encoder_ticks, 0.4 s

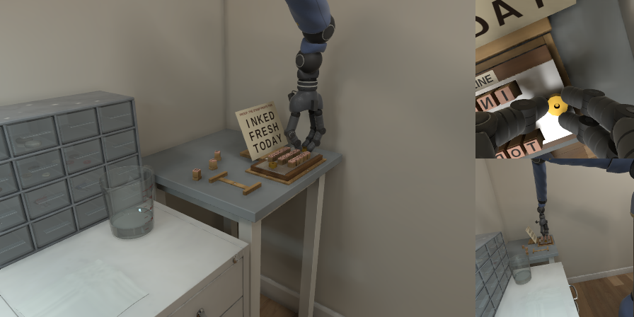R joints -29 112 -107 90 48 18 -82, -134 -991 46, 0 -1 -100, -100 -5 0, 11, tips 0 -18 176, 15 16 177, -15 15 177. Torso joints 677. Base. Camera 445 -89 409, -34 -87 -36, -93 37 -1
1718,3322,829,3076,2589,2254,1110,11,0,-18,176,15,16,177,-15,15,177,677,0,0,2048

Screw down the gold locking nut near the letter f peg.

1817,3339,793,3083,2516,2280,1621,0,0,-9,173,15,9,175,-15,10,176,677,0,0,2048
